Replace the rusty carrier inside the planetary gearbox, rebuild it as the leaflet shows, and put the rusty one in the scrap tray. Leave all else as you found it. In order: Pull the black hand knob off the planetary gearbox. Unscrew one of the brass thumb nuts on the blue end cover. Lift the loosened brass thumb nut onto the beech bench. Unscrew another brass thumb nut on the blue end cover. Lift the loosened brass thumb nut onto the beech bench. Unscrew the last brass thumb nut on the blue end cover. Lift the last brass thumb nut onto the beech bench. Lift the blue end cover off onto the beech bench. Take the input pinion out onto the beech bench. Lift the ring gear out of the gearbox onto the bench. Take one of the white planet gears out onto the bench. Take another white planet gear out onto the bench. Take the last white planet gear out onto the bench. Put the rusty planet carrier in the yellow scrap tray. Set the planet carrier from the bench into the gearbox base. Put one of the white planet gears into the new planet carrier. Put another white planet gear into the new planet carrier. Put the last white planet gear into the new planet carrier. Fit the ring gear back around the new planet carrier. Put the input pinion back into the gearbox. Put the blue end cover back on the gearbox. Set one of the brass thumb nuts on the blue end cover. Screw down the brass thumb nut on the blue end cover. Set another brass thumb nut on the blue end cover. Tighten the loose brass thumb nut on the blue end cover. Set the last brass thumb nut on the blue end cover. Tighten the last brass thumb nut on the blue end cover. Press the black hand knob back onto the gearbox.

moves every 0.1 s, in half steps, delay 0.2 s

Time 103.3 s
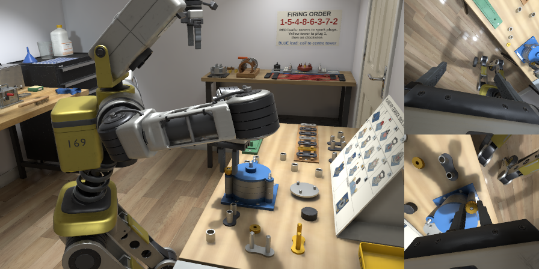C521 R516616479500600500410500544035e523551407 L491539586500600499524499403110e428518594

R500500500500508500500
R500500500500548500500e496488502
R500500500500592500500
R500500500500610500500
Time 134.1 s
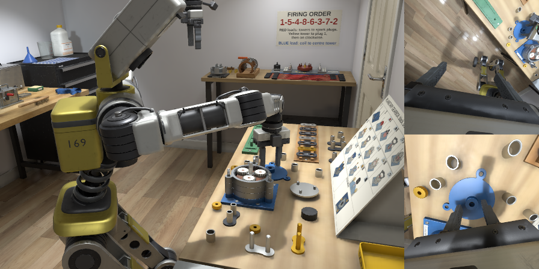C521 R554632520500600500597500524044e526562456 L491539586500600499524499403110e428518594

R479422464
R472428450
R465442437
R458456425
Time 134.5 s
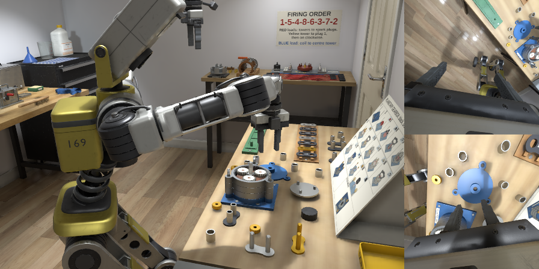C521 R551616515500600500597500524044e526552448 L491539586500600499524499403110e428518594

R454468419e489464411
R454480419
R456492425
R463502435
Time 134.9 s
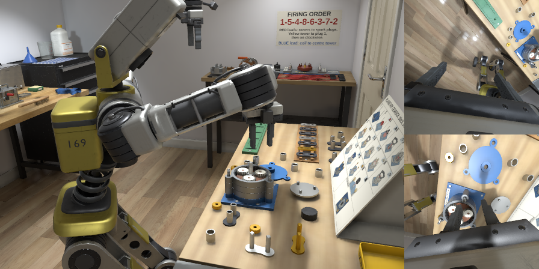C521 R542605500501600500597499524044e525543430 L491539586500600499524499403110e428518594

R470514448
R479526464500502502500
R488538479
R495546490
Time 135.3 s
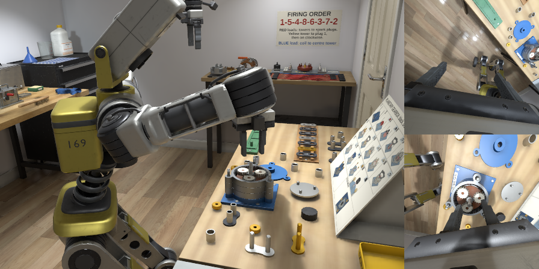C521 R534605485500600500597500524044e522542415 L491539586500600499524499403110e428518594

R500544498
R500534500
R500522502
hold
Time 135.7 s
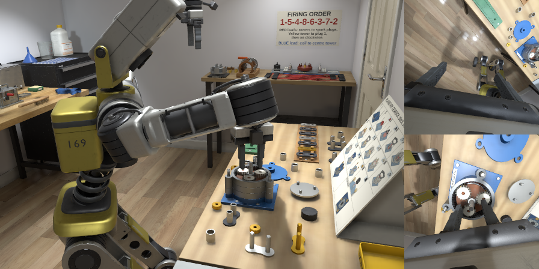C521 R532615482500600500597500523044e523546412 L491539586500600499524499403110e428518594

hold
hold
R500500500500500500494
hold
R500500500500500500494
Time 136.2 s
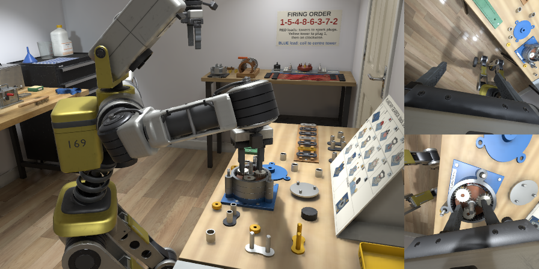C521 R532617483500600500597500523044e523547412 L491539586500600499524499403110e428518594

hold
R500500500500500500494
hold
R500500500500500500494
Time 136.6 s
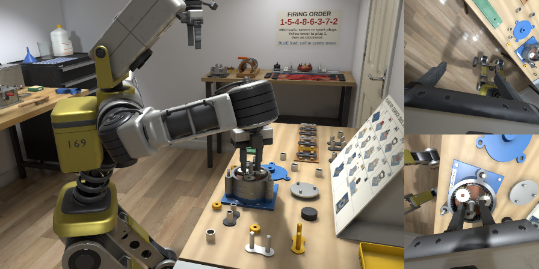C521 R532617483500600500597500523033e523547412 L491539586500600499524499403110e428518594

hold
R500500500500500500494
hold
R500500500500500500495
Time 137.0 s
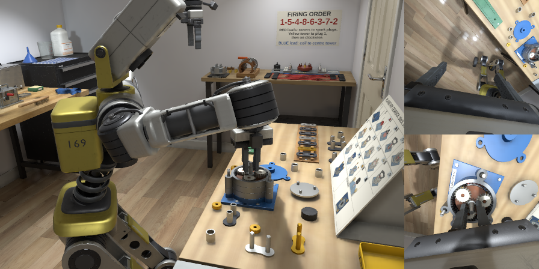C521 R532617483500600500597500523021e523547412 L491539586500600499524499403110e428518594

hold
R500500500500500500496
hold
R500494500
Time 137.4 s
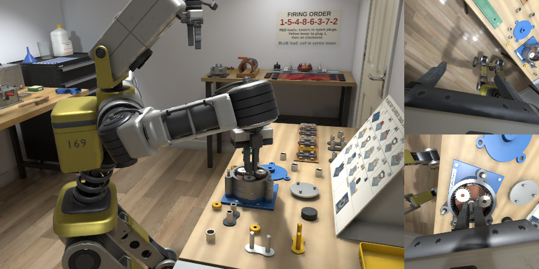C521 R532617483500600500597500523012e523547412 L491539586500600499524499403110e428518594

R500486500
R502474500
R502464500e492478501
R498460506
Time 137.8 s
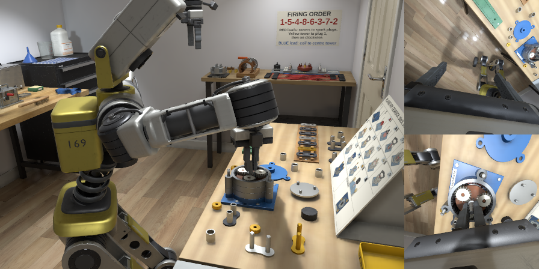C521 R532616483500600500597500523011e523547412 L491539586500600499524499403110e428518594

R495460514
R490470527
R487484541
R484500555
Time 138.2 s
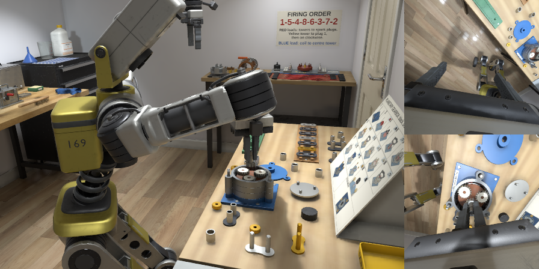C521 R532607484500600500597500523011e522542413 L491539586500600499524499403110e428518594

R477516568
R476530576
R476542580
R476550574e504516580
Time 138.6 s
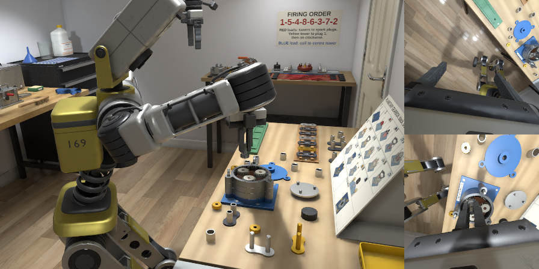C521 R528607496500600500597500523011e524541425 L491539586500600500524499403110e428518594

R479556564
R486560547
R491564533
R493558519
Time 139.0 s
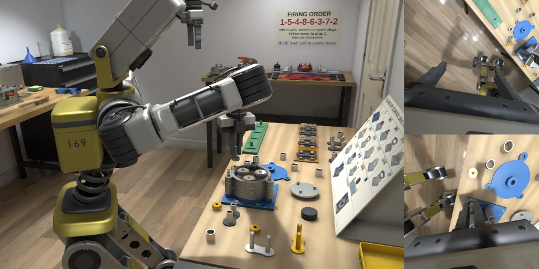C521 R524616510500600500597500523011e525546442 L491539586500600500524499403110e428518594

R497548508
R500534502
R500522500
R500512500
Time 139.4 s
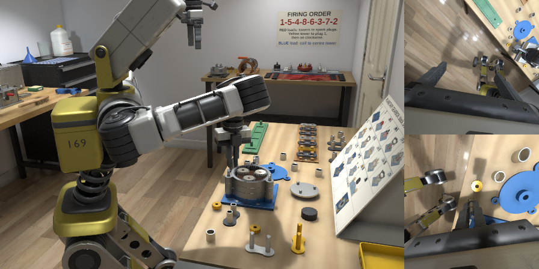C521 R522630517500600500597500523011e526553448 L491539586500600499524499403110e428518594

hold
hold
R500502500500500500532
hold
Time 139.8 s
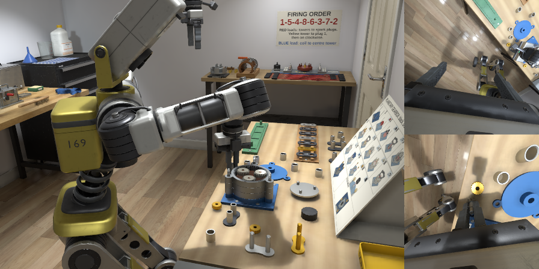C521 R522633517500600500597500523011e526554449 L491539586500600499524499403110e428518594

hold
hold
R500490500
R500472500
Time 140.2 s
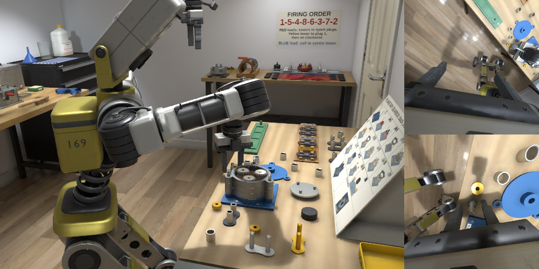C521 R522634517500600500597500523043e526554449 L491539586500600499524499403110e428518594

R499456492
R498444480
R497440462
R493440438
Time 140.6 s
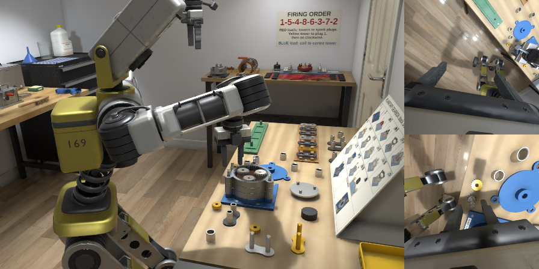C521 R522627516500600500597500523043e526551447 L491539586500600499524499403110e428518594

R489446417
R489454405e487464405
R489466405498500500500
R489478411
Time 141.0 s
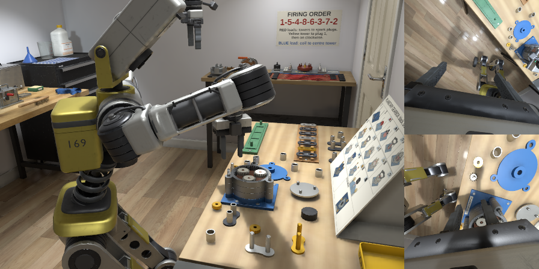C521 R520614501500600501597500523043e525544433 L491539586500600499524499403110e428518594

R492494424
R493512442
R495530462
R499544482
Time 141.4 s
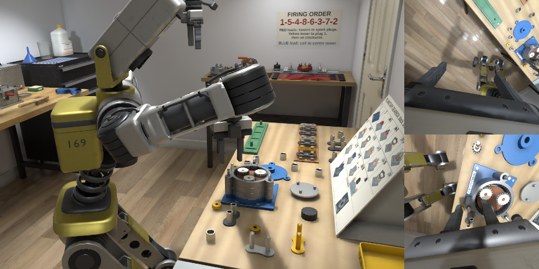C521 R518610483500600500597500523043e521540413 L491539586500600499524499403110e428518594

R500548494
R500538498
R500524500
R500510500
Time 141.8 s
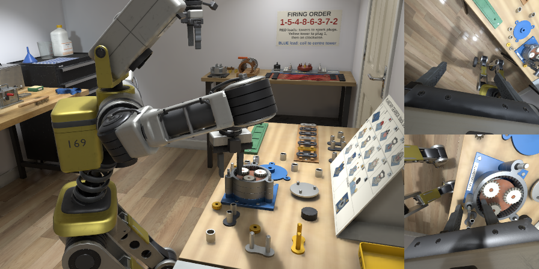C521 R517620479500600500597500523043e522545409 L491539586500600499524499403110e428518594

hold
hold
R500500500500500500460
R500500500500500500460
R500500500500500500462
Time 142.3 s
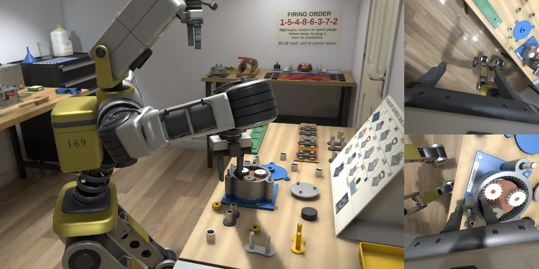C521 R517622479500600500597500523043e522546410 L491539586500600499524499403110e428518594

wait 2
R502498500
R502492500
R502482500
R502472502
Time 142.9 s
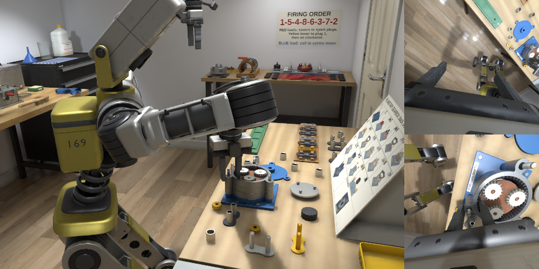C521 R517622479500600500597500523033e522546410 L491539586500600499524499403110e428518594

R502464502e490476497
R502452502
R500440500
R502436502
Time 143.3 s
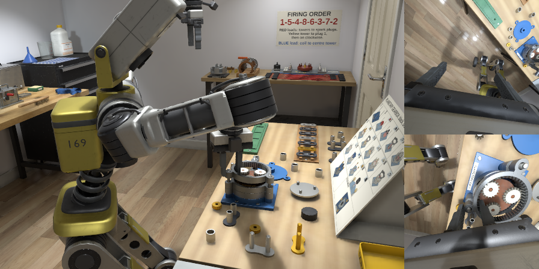C521 R518617479499600499597501523033e521544409 L492539586500600499524499403110e428518594

R505442508
R512454521
R521468536
R530482552
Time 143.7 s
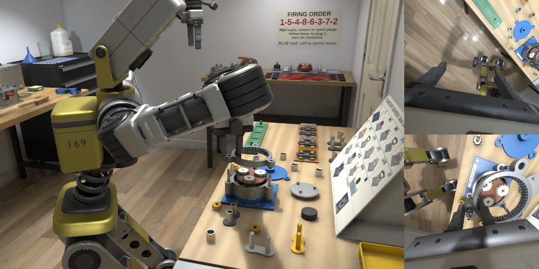C521 R518604479499600500597501523033e519539408 L492539586500600499524499403110e428518594

R537494567502498498500
R544506579e516502579
R549516586e515508587
R547530585e515524587
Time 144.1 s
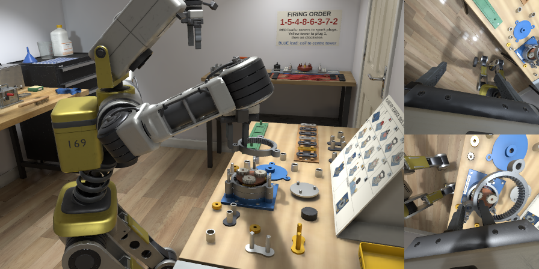C521 R523600488499600499597502524033e521538419 L492539586500600500524500403110e428518594

R544546575e512532579
R537562561e509538567
R528576548502500496500e508544556
R519582533e507546540
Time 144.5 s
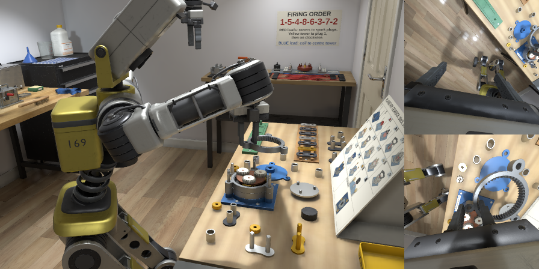C521 R534608508498600499597502524033e525543438 L492539586500600499524499403110e428518594

R511580517e506540526
R507568508
R502552502
R500536500
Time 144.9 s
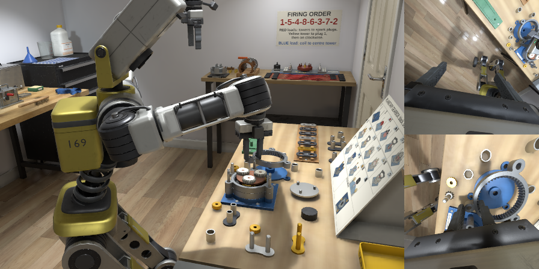C521 R539625516499600500597502524033e526553448 L492539586500600499524499403110e428518594

R502522500
R500514498
hold
hold
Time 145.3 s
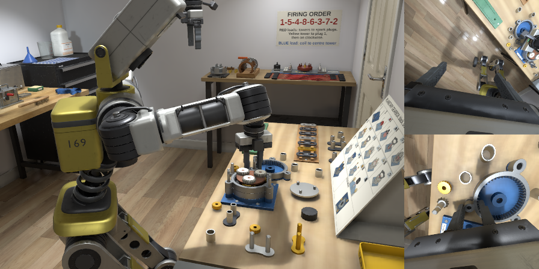C521 R539634517501600500597499524033e527558449 L491539586500600499524499403110e428518594

R498508498498500502515
hold
hold
R500500500
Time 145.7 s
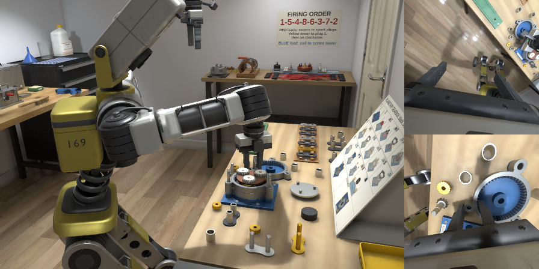C521 R539635517501600500597499524044e527558449 L491539586500600499524499403110e428518594

R500492500
R500478500500498500500
R500460496500496500500
R497446490500492500500
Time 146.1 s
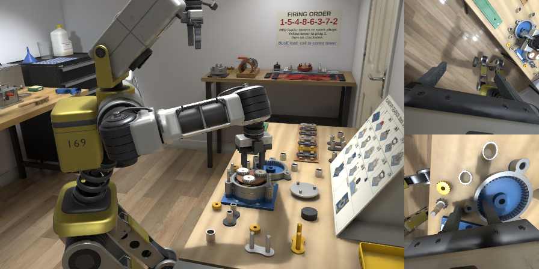C521 R539635517500600500597500525048e527558449 L491539586500600499524499403110e428518594

R490436481500490500500
R485430467500486500500
R482430451500484500500
R475436438500484500500
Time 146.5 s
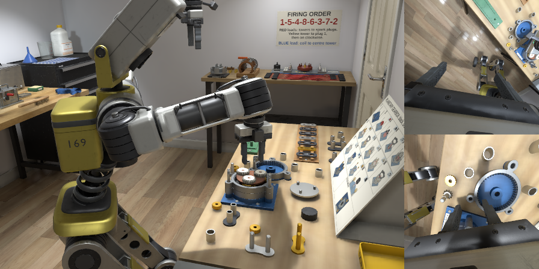C521 R538624514500600500595500530048e526552445 L491539586500600499524499403110e428518594

R473448432500484502500
R473462432498484502500
R475478440498484500500e487482441
R480496451500486500500e490490451
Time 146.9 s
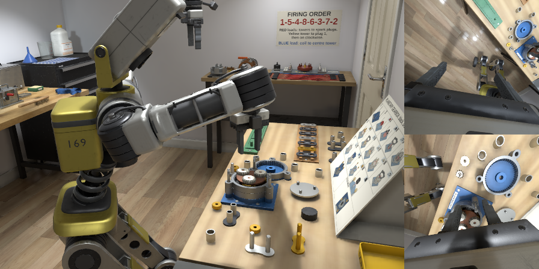C521 R533610502500600501591499541048e525544430 L491539586500600499524499403110e428518594

R485516461500486502500
R490534473498488502500
R493546483498492500500
R497552492500494500500
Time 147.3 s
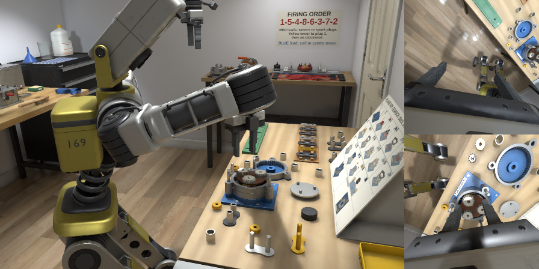C521 R528608490500600501586500552048e523542419 L491539586500600499524499403110e428518594

R500548498
R500536498500500500500
R500520500
R500508500
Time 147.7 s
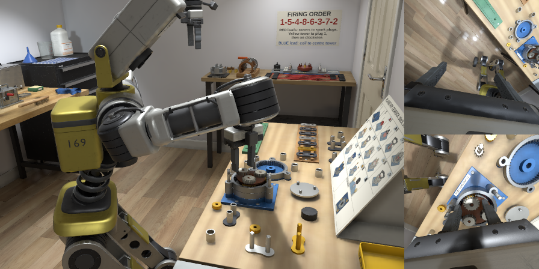C521 R528619488500600500583500556048e525547418 L491539586500600499524499403110e428518594

hold
hold
R500500500500500500494
hold
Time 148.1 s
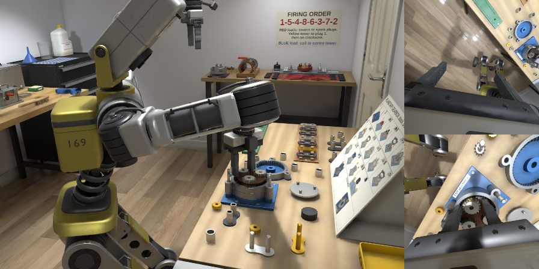C521 R527622488500600500583500556048e525549418 L491539586500600499524499403110e428518594

R500500500500500500494
hold
R500500500500500500494
hold
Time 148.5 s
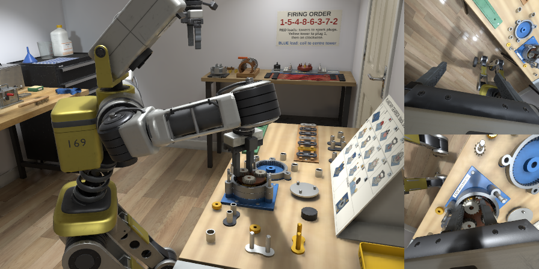C521 R527622488500600500583500556038e525549418 L491539586500600499524499403110e428518594

R500498500
R500490500
R500478502
R500466502
R500460504
R501460518500498500500
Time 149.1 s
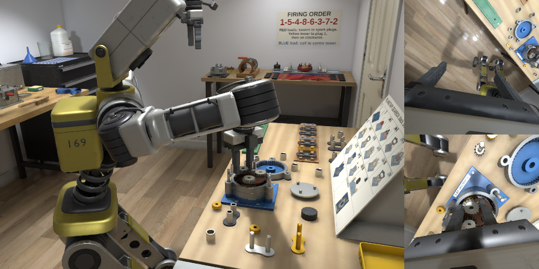C521 R527619488500600500583500555038e525548418 L491539586500600499524499403110e428518594

R503466536500494500500e499480534
R505476558500492500500
R508484578500492500500
R509494594500490500500
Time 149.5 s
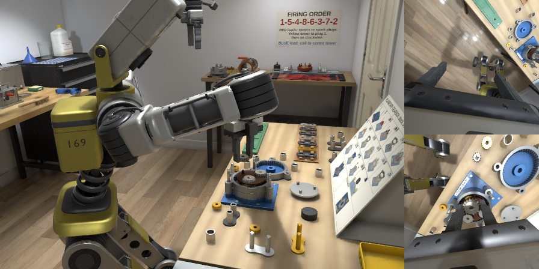C521 R528611492500600500582500557038e524544421 L491539586500600499524499403110e428518594

R510500602500490500500
R508508604500490500500
R510516604502490498500
R510528602502490498500
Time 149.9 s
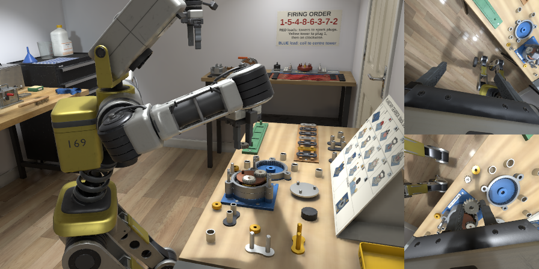C521 R529609509499600500578501562038e525545441 L491539586500600500524500403110e428518594

R509540594502490500500
R508554580502490500500
R507566564502490498500
R505574544500490498500
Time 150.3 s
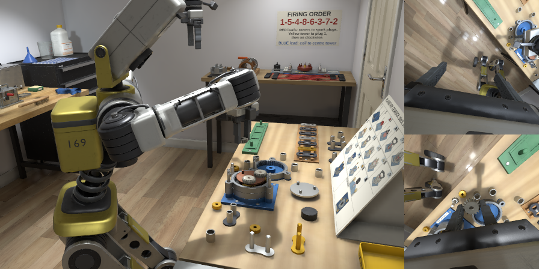C521 R531614534499600499573501569038e521552463 L491539586500600500524500403110e428518594

R504576528500492498500
R505564514
R502550504502498500500
R500534500
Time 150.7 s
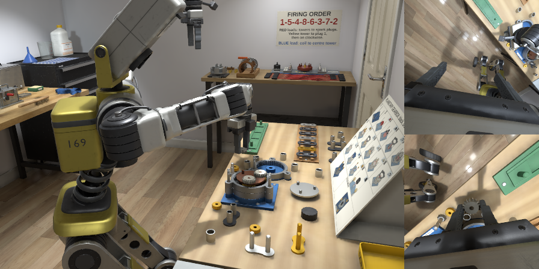C521 R532628544499600499568501573038e516564475 L491539586500600499524499403110e428518594

R500520500
R500508500
hold
hold
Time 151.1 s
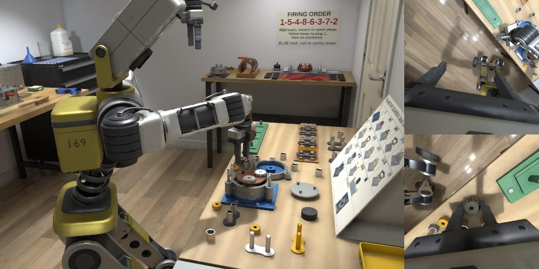C521 R533638545500600500567500574038e515569476 L491539586500600499524499403110e428518594

hold
R500500500500500500510
hold
hold
hold
